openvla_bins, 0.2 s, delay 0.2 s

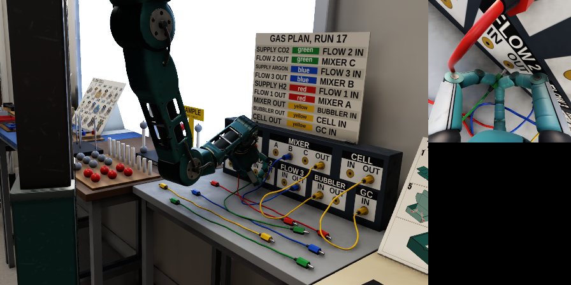R 152 120 1357, 52 67 54, 76 -6 -65, 10, tips 0 -17 138, 6 4 133, -13 8 138. Base. Camera 456, 3 -97 -22

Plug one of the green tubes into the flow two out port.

131 127 130 128 128 128 0 128 128 128 128 128 128 128 128 128 128 128 128
